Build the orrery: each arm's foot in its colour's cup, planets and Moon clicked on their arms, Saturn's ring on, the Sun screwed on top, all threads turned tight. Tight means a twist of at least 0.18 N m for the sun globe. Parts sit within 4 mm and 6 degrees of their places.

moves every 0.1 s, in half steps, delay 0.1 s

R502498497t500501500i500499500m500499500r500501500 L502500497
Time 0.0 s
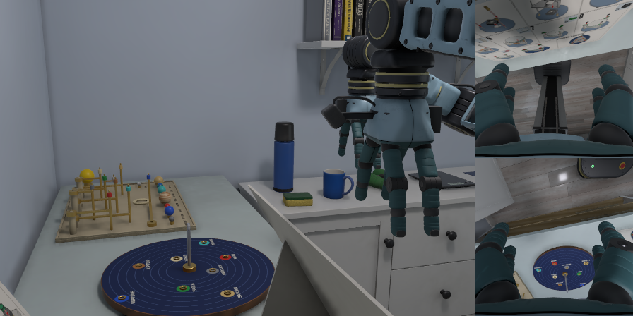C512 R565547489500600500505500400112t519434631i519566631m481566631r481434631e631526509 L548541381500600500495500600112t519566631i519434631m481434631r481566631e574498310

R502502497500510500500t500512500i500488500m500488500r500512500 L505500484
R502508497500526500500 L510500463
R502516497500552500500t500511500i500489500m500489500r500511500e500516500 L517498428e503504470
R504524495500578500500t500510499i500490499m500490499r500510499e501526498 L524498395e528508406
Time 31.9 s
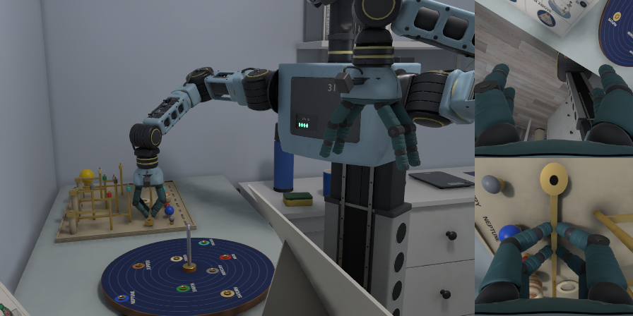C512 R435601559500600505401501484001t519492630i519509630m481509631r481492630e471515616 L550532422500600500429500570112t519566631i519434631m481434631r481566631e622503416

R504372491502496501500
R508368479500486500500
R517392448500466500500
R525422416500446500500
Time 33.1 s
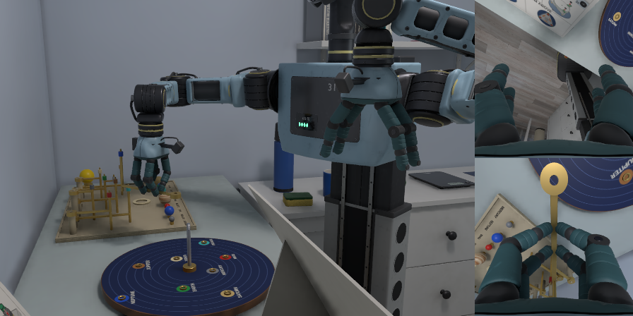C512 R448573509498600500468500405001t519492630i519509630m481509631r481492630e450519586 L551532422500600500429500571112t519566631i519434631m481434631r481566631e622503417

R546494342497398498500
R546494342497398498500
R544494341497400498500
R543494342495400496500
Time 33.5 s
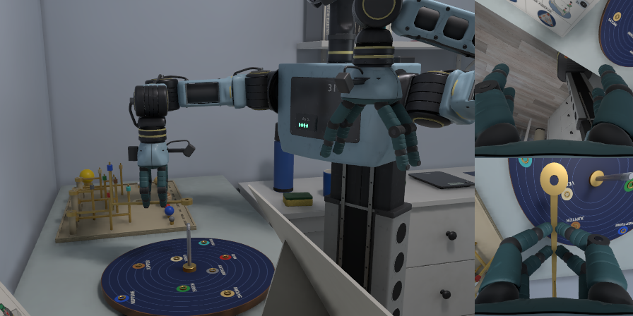C512 R454572487500600499518499402001t519492630i519509630m481509631r481492630e447519567 L551532422500600500429500571112t519566631i519434631m481434631r481566631e622503417

R540496353495406496500
R537498370497416498500t500527483i500460466
R528506403498438499500e536498399
R518512436497460500500e526496435
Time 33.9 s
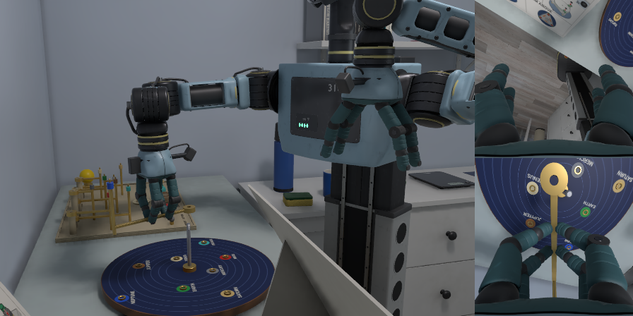C512 R460572463503600499564497423001t519492630i519509630m481509631r481492630e450520542 L551532422500600500429500571112t519566631i519434631m481434631r481566631e622503417

R508512469497478500500e515502466
Re506500489
hold
hold
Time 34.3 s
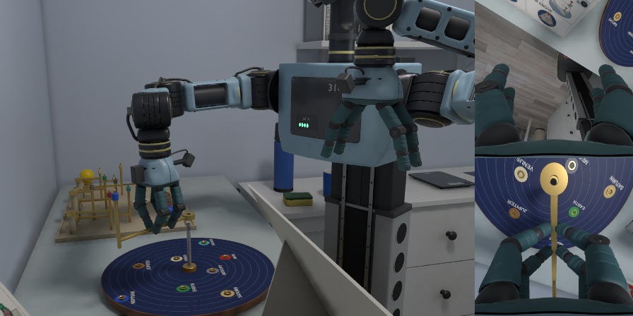C512 R462574457504600499573497432001t519492630i519509630m481509631r481492630e453520534 L551532422500600500429500571112t519566631i519434631m481434631r481566631e623503417

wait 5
R499498504
hold
hold
Ri500460465r500541467
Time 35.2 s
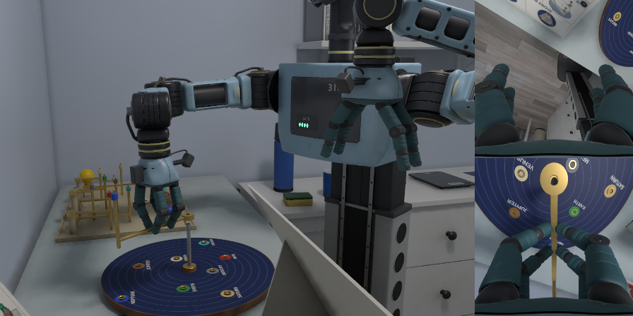C512 R461574457503600499573497432001t519492630i519509630m481509631r481492630e453520534 L551532422500600500429500571112t519566631i519434631m481434631r481566631e623503417

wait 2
R502502501497500500500
R502504501496500502500
R502506501
R502506501498500503500
R502506501
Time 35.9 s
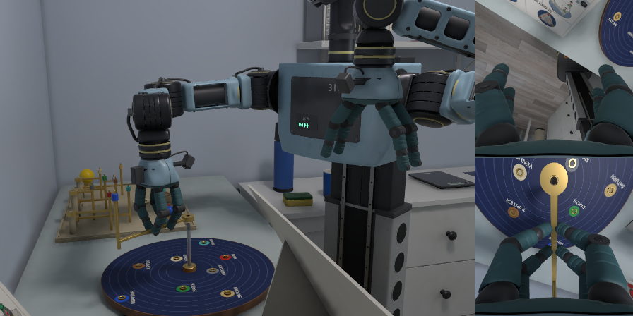C512 R461575457503600498573496432001t519492630i519509630m481509631r481492630e453520535 L551532422500600500429500571112t519566631i519434631m481434631r481566631e623503417

R503506502
R502508504
R502514504
R500534503
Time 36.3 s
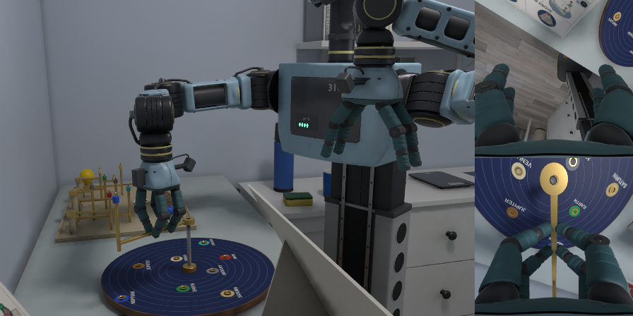C512 R462576457502600497573497432001t519492630i519509630m481509631r481492630e453521535 L551532422500600500429500571112t519566631i519434631m481434631r481566631e623503417

R500556503
R500572503
R500578503
R500580503
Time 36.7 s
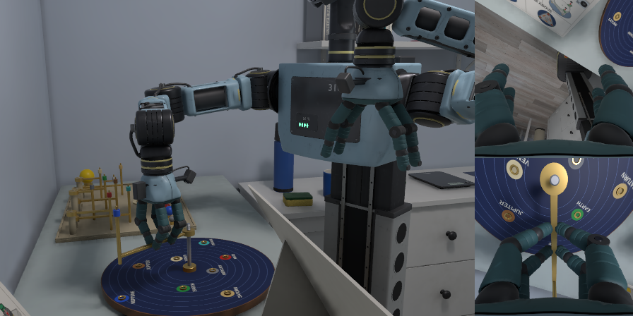C512 R462584457502600497574497432001t519492630i519509630m481509631r481492630e453524535 L551532422500600500429500571112t519566631i519434631m481434631r481566631e623503417

R500576503
R500558503
R500538503t500526484i500459464
R500522503497500500500
